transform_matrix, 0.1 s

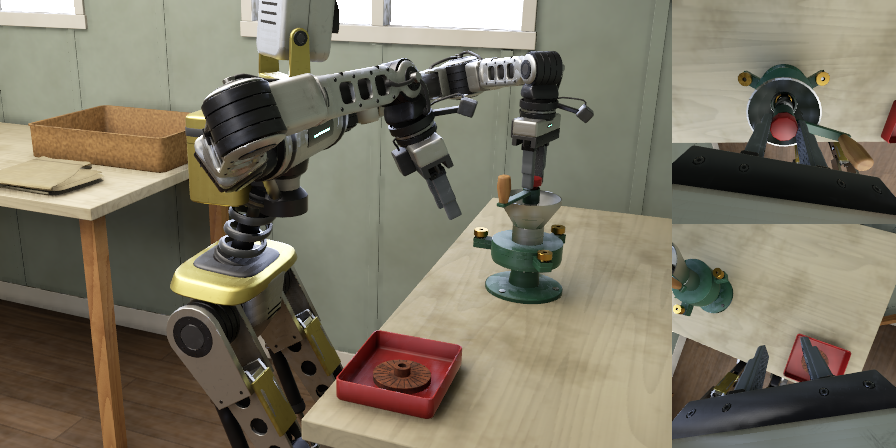R 379 -141 1064, 36 21 -91, 50 -86 0, 46. L 465 198 1025, 0 0 -100, -27 -96 0, 34. Base. Camera 637 -1287 1425, -34 88 -32, 93 36 0
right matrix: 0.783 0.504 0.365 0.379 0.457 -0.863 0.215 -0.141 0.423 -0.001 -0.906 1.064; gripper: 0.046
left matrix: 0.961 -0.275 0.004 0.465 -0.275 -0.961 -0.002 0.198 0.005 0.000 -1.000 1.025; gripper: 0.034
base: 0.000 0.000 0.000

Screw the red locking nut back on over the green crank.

right matrix: 0.783 0.504 0.365 0.378 0.456 -0.863 0.215 -0.141 0.423 -0.001 -0.906 1.063
left matrix: 0.962 -0.274 0.004 0.464 -0.274 -0.962 -0.001 0.198 0.004 0.000 -1.000 1.025; gripper: 0.049
